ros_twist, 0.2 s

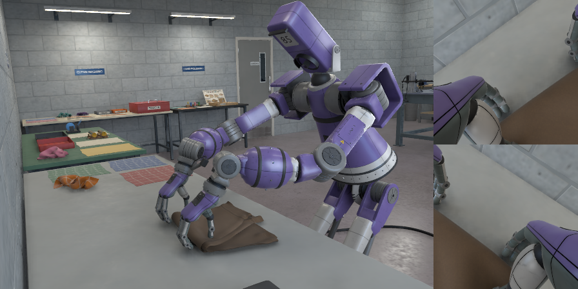R 670 -53 826, -12 8 -99, 99 4 -12, 51, tips 15 14 124, 21 80 125, 4 80 125, -13 80 122. L 683 133 827, -13 -6 -99, -98 13 12, 51, tips 14 -14 125, 21 -80 126, 4 -80 126, -13 -80 122. Base. Camera 1065 977 1257, -47 -87 -18, -88 48 -5

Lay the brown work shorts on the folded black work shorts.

right_twist: {linear: {x: 0.000, y: -0.001, z: -0.017}, angular: {x: 0.00, y: 0.00, z: 0.00}}
right_gripper: {position: 0.051}
right_thumb: {thumb_x: 0.000, thumb_y: 0.000, thumb_z: 0.000}
right_index: {index_x: 0.000, index_y: 0.000, index_z: 0.000}
right_middle: {middle_x: 0.000, middle_y: 0.000, middle_z: 0.000}
right_ring: {ring_x: 0.000, ring_y: 0.000, ring_z: 0.000}
left_twist: {linear: {x: 0.001, y: 0.001, z: -0.017}, angular: {x: 0.00, y: 0.00, z: 0.00}}
left_gripper: {position: 0.052}
left_thumb: {thumb_x: 0.000, thumb_y: 0.000, thumb_z: 0.000}
left_index: {index_x: 0.000, index_y: 0.000, index_z: 0.000}
left_middle: {middle_x: 0.000, middle_y: 0.000, middle_z: 0.000}
left_ring: {ring_x: 0.000, ring_y: 0.000, ring_z: 0.000}
cmd_vel: {linear: {x: 0.000, y: 0.000}, angular: {z: 0.00}}
